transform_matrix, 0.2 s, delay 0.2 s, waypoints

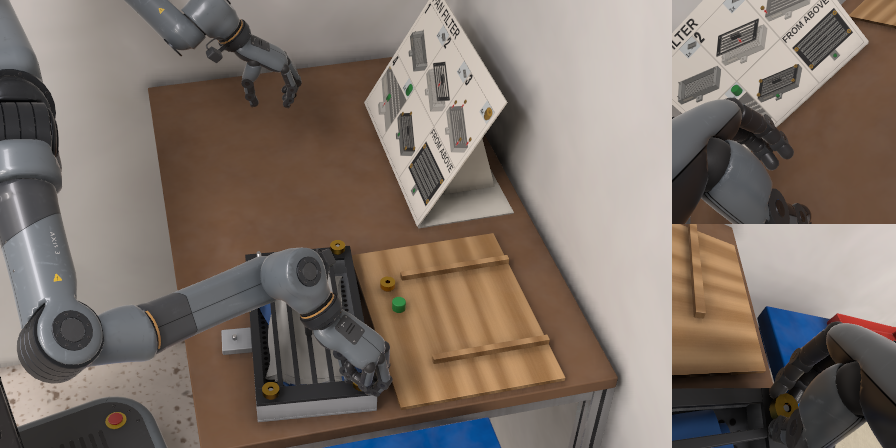R 456 -506 62, 1 1 -100, 59 -80 -1, 16, tips 11 29 123, 25 59 124, 6 63 125, -13 40 61. L 573 131 155, -1 2 -100, -95 33 2, 46, tips 17 -16 124, 26 -78 125, 6 -78 125, -15 -78 121. Base. Camera -23 -1447 1307, 32 68 -66, 90 -43 -1
right matrix: 0.805 0.594 0.005 0.456 0.594 -0.804 0.012 -0.506 0.011 -0.006 -1.000 0.062; gripper: 0.016; thumb: 0.011 0.029 0.123; index: 0.025 0.059 0.124; middle: 0.006 0.063 0.125; ring: -0.013 0.040 0.061
left matrix: -0.325 -0.946 -0.011 0.573 -0.946 0.325 0.018 0.131 -0.013 0.016 -1.000 0.155; gripper: 0.046; thumb: 0.017 -0.016 0.124; index: 0.026 -0.078 0.125; middle: 0.006 -0.078 0.125; ring: -0.015 -0.078 0.121
base: 0.000 0.000 0.000

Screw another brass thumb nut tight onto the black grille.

right matrix: 0.893 0.449 0.000 0.455 0.449 -0.893 0.007 -0.510 0.003 -0.006 -1.000 0.062; gripper: 0.000; thumb: 0.024 0.064 0.108; index: 0.024 0.045 0.119; middle: 0.006 0.046 0.117; ring: -0.013 0.041 0.058
left matrix: -0.325 -0.946 -0.010 0.572 -0.946 0.325 0.018 0.130 -0.014 0.016 -1.000 0.155; thumb: 0.017 -0.015 0.124; middle: 0.006 -0.079 0.124; ring: -0.015 -0.079 0.121
